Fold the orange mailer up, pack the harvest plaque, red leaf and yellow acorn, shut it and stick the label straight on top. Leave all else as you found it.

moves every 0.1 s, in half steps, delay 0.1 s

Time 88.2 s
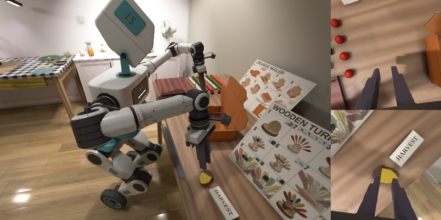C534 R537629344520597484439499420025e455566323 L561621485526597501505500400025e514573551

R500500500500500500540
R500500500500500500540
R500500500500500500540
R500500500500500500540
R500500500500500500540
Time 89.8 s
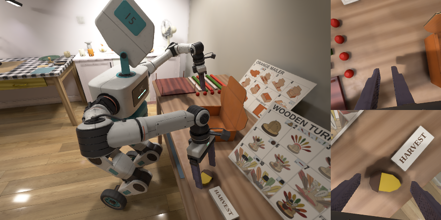C534 R539645342521596484440500420108e457572321 L561621485526597501505500400025e514573551

R500522500e501502498
R500512500e500498500
hold
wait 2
R500500500500500500460
R500500500500500500460
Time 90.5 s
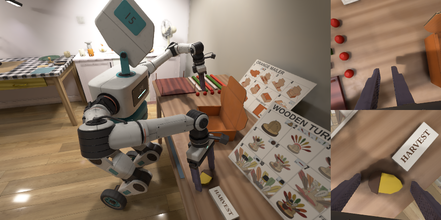C534 R539648342521596484440500420108e457573321 L561621485526597501505500400025e514573552

R500500500500500500460
R500500500500500500460
R500500500500500500460
R500500500500500500490
R500500500500500500490
R500500500500500500490
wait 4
R500474500 L530512511501500496540
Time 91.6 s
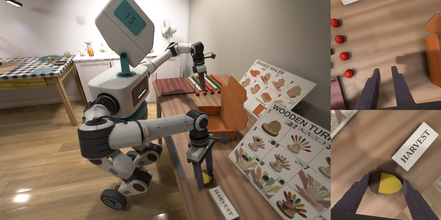C534 R539648342521596484440500420073e457573321 L561621485526597501505500400025e514573551

R500446503500498500500 L561524522502498491540
R509426515500496500500 L582534531501498486540
R519422530497492500500 L591534536501498483540
R535436555494486498500e538460539 L595528544501498483540
R547460577494480498500 L594518552502498481540
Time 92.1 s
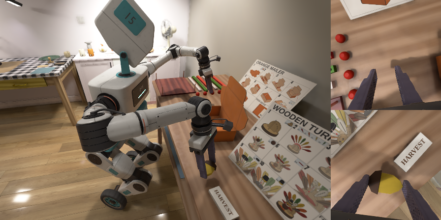C534 R542632347522596484444499417073e461565326 L580628492536593502506500400061e516579553

R551472588494478498500 L584500565501498483540
R547476590494478498500 L572482576501498486539
R540478595495478496500 L559466584501498486500e476500524
R535484598498478499500 L551458585501498486500
R530486602500478500500e543486556 L547452587503498487500
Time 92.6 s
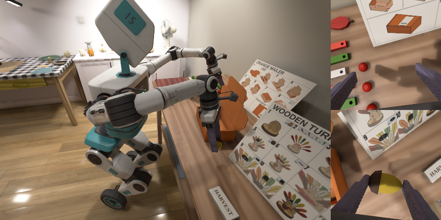C534 R554625372527595484462495408073e476560341 L600625512548588504508500400128e511581558

R525490601500478500500e539486558 L548458588501498488500
R519492603501478498500e535490555 L556468584501498486500
R513494604503478500500 L567486580502498484500
R506496606503480502500 L576510569502498484500
R501500607505480504500 L583530557501498483500
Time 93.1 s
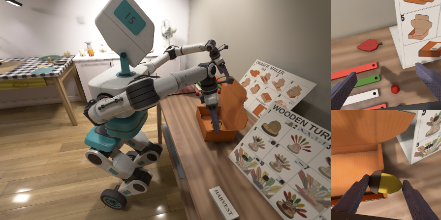C534 R559622400529595490481496402073e486558357 L615617534558581506509500400128e510583560

R498500607505480504500 L584546545502496481500
R496506603505480504500 L583552537504496482500
R493530591505482504500e522512547 L572548528501498486500
R495554572504486501500 L555538520501500488500
R497574540503492500500 L530520511
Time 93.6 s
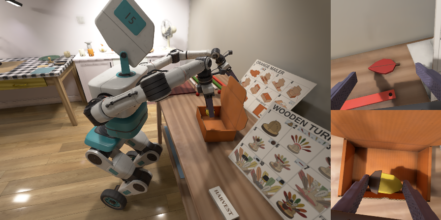C534 R558626427526596498499499400073e493561371 L636629546568572508511500401128e517588555

R499582514 L510506500
R500566500 L502500497
R501546498
R501536498
R500532500
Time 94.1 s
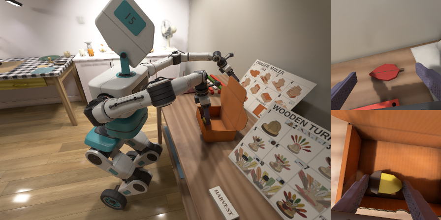C534 R558643430527596500501500400073e496568370 L639630547570571508511500401128e518589554

R500518500
R500504500
hold
hold
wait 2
R500500500500500500510 L515516504498498499500
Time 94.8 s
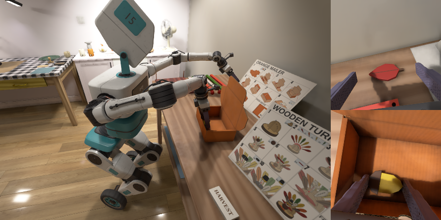C534 R558647430527596500501500400073e497569370 L639630546570571508511500401128e518589554

R500500500500500500509 L529536508498496499500
L538548509500494500500
L538546509501494498500
L528540506
L514534505
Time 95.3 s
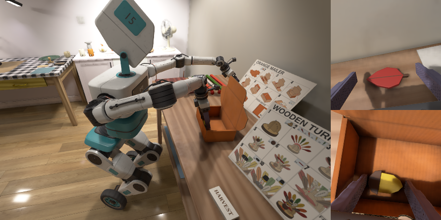C534 R558647430527596500501500400082e497569370 L647641549570571511515500401128e525594545

L506528502
R500494500 L501524498
R500468500 L500516500
R498436499 L499506502
R496412489e480460497
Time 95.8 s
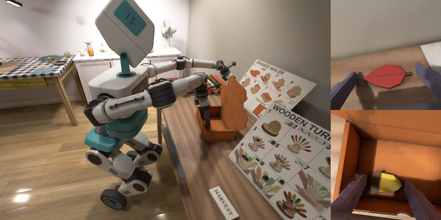C534 R558640430527596500501500400082e495566370 L648647549570570511515500401128e525596544

R493406477e473456486
R485426448500500490500
R477456419500500477500
R473478401500500474500
R470488398501500476500
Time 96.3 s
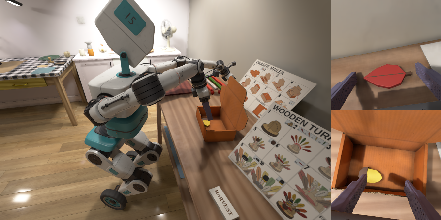C534 R553623413540592500501500400082e483557353 L648646549570570511515500401128e525596545

R470494398500500477500e419502399
R469494400499500479500e414510408
R473494414499500482500e423518423
R480496431499500484500e437522441
R488498460
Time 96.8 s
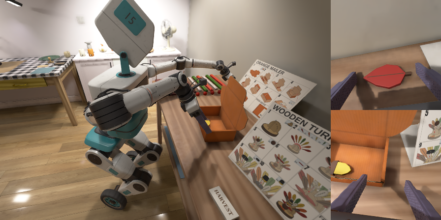C534 R546621389557582501502500400082e462561329 L648646549570570511515500401128e525596545

hold
hold
R502500501500500500500
R500500500
hold
L500500500500500500460
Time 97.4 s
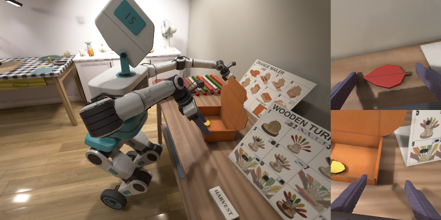C534 R546621387558582501502500400082e460562328 L648646549570570511515500401128e525596545

L500500500500500500460
L500500500500500500460
L500500500500500500460
L500500500500500500490
L500500500500500500490
L500500500500500500490
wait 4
L500482500
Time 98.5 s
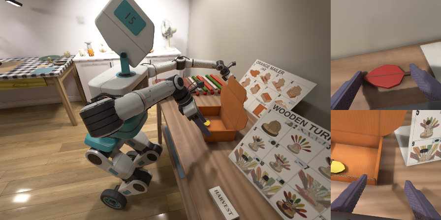C534 R546621387558582501502500400082e460562328 L648646549570570511515500401102e525596545

L500464500
L500450500
L500444500
L500450500
L500460500
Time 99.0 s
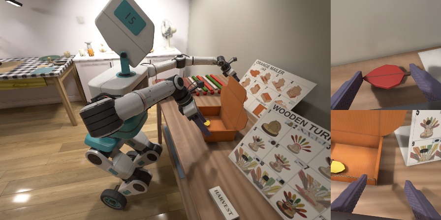C534 R546621387558582501502500400082e460562328 L648635549570570511515500401102e525591544

L500480500
hold
hold
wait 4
L499500502
hold
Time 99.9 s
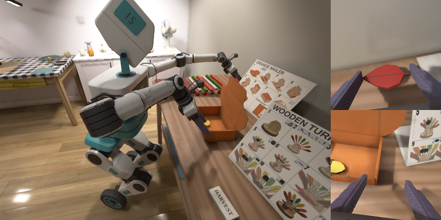C534 R546621387558582501502500400082e460562328 L648632549570570511515500401102e525590544

hold
hold
R502502471502516501497 L468482495
R504506442502530504500 L436466491
R501506430502536504500 L415452489500502500500
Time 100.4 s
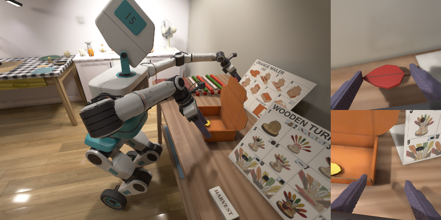C534 R546622381556582495491501400079e459562327 L641628548571570511516500401102e519588552

R501510430504538505500 L407450486e430484570
R503510431504538505500 L401448487499502502500
R501508430502538504500 L400450485499502502500
R501508430502536504500e496498499 L401450487499502502500
R500508432502536504500e497496500 L401448487499502502500
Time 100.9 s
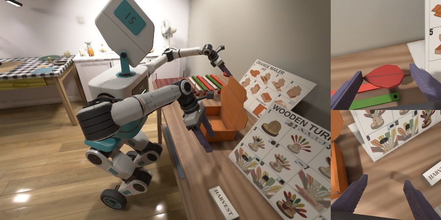C534 R547624362548585480457503410079e458563326 L615614545571570510514500401102e501588568

R502508433502538504500e502500501 L401446487499502502500
R502508433502538504500e506502502 L403448485
R502508433504536505500e506502502 L404452476499502502500
R499508433504536505500 L406458465499504502500
R499508433502536504500 L413472445
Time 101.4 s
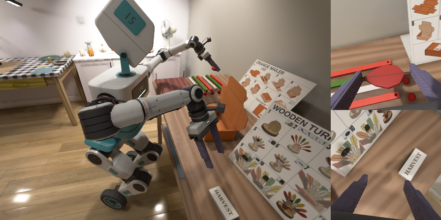C534 R547626344535588468428503430079e459563327 L589601539571570508512499401102e490592574

R500508434502538504500 L424486425500504503500
R502510433502538504500 L439500409
R500508434502536504500 L450508401499504502500
R499508436502534504500 L457514396500504500500e533462477
R499506443503532502500 L460516395500504500500e538456471
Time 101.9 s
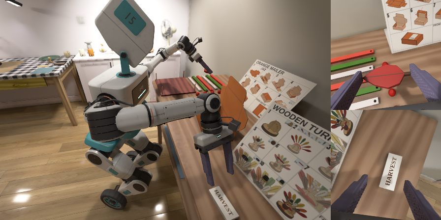C534 R547629326518590461409501459079e463565328 L573601515571570506509500400102e495586572

R500504464502520501500 L469518393499504502500e548450458
L479522393e556448447
L492524393e562446434
L502524393500504500500
L511526392
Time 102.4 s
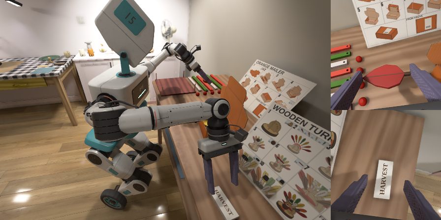C534 R547629322514591460406500467079e465566328 L569607486571570505507500400102e510572556

L512526393
L512526393498504499500
L512524393
L512526393e540484399
L512526393500502500500e533488399
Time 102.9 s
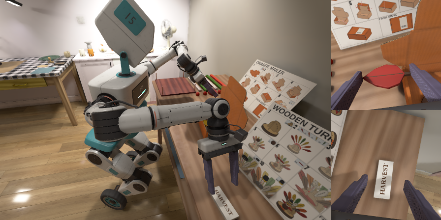C534 R547629322514590460406500467079e465566328 L572614456571570504506500400102e525566529

L512524393500504500500e526496398
L512528393
L512542403
L511560420498502499500
L507580452
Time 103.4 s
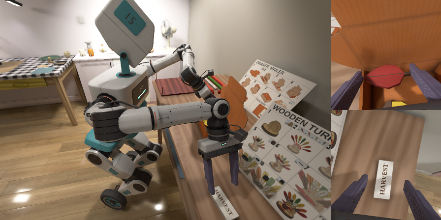C534 R547629322514590460406500467079e465566328 L575625430571570503504500400102e531569502

L504588482
L501576498
L499554502
L499540502
L502534501
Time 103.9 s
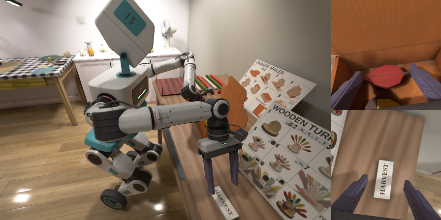C534 R547629322514590460406500467079e465566328 L575643427571570502504500400102e534577498

L500520500
L500506500
hold
hold
R505522494 L502500501500500500510
R507544488 L502500501500500500509
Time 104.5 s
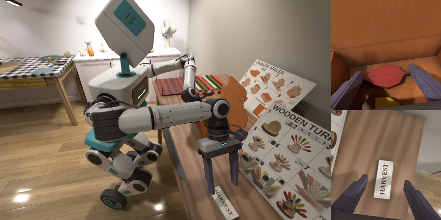C534 R547630322515590460406501467079e465567328 L575646427571570502504500400102e534578498

R508556483 L500500500
R509556485
R506548489e508512499 L500500500
R502534494
R503526500
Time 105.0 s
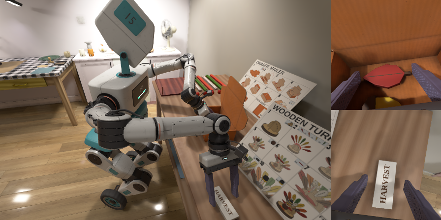C534 R549643318514591460406500467079e467571327 L576646427571570502503500400111e534578498

R500526500 L500494500
R500516500 L500468500
L499434502
L500408503
L499402512
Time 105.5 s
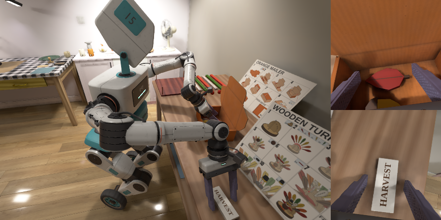C534 R549647318514590460406500467079e468573327 L575636428571570502503500400111e532572500

L489426547501500508500
L477458581501500516500
L470480601499498517500
L463492600499500517500
L462498585501500516500
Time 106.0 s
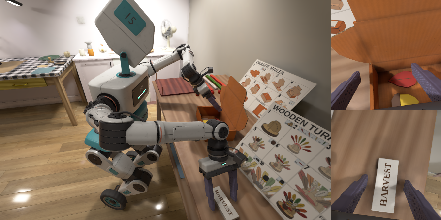C534 R549647318514590460406500467079e468573327 L570622445564577502504500400111e528568522

L470500565500500513500
L483502535
hold
hold
hold
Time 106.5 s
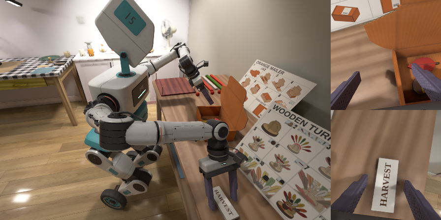C534 R549647318514590460406500467079e468573327 L565622457558581501503500400111e525569531

R500500500500500500460
R500500500500500500460
R500500500500500500460
hold
R500500500500500500460
R500500500500500500460
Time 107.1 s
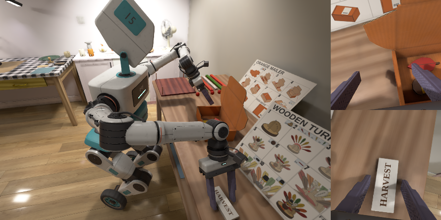C534 R549647318514590460406500467046e468573327 L565622457558582502503500400111e525569531

R500500500500500500490
R500500500500500500490
R500500500500500500490
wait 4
R500472500 L495500504
R500442503500498500500 L491500505500498500500
R503420515500494500500
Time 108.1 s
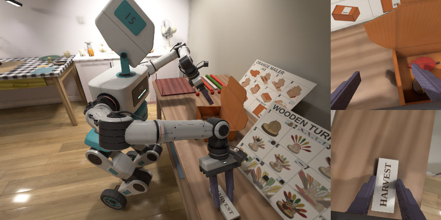C534 R549641318515591460406501466044e467571327 L564622457558582502504500400111e525569531

R507416531499488502500
R513422558499478502500
R516436581500468500500
R519444593500462500500
R519448593500462500500e508470526
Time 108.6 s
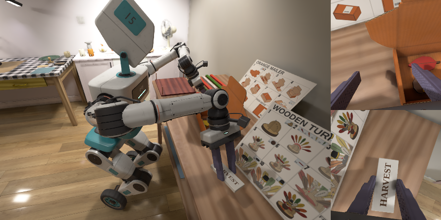C534 R552622335523590464416500445044e467563331 L564622457558582502504500400111e525569531

R520456594502464501500e512472527
R519464593502464501500e513480525 L499500502
R519472593500462500500
R517480592500462500500
R517486592501462498500
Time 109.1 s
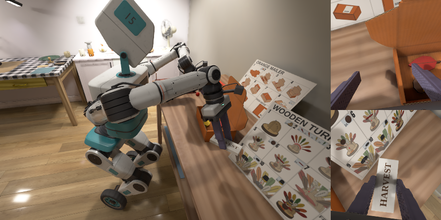C534 R557613360534591474440499420044e471558339 L563622457558582502504500400111e525569531

R519494593501464498500
R519502593500464500500
R518510595502462501500e526498528
R516518593502462501500
R516524593501462498500
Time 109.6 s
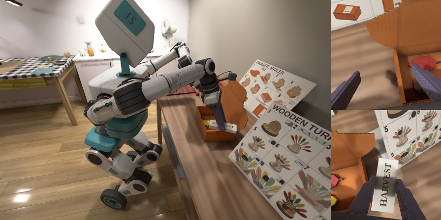C534 R562614386540591488472500404044e478557346 L564622457558581502504500400111e525569531

R517532592501464498500
R517538589500464500500
R512550575500470500500
R509564557500476500500
R505580532e519528505
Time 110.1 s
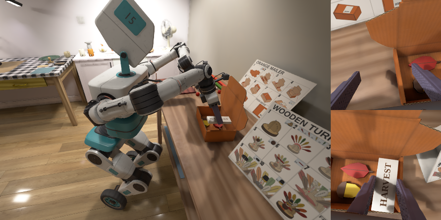C534 R566626408542591500501499400044e487564352 L563622457558582502504500400111e525569531

R501588511501496498500e514528498
R499574502
R500552500
R500538500
R498532499
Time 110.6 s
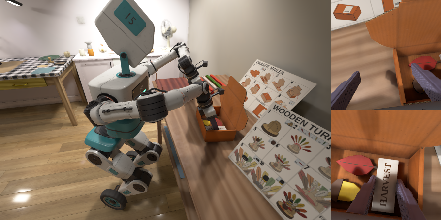C534 R566644409543590501503500400044e490570352 L564622457558582502504500400111e525569531

R498522499
hold
hold
hold
hold
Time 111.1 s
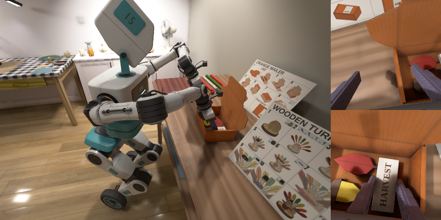C534 R566644409545589502503501400044e489570351 L563622457558581502504500400111e525569531

hold
L504500498
hold
hold
hold
R498506499
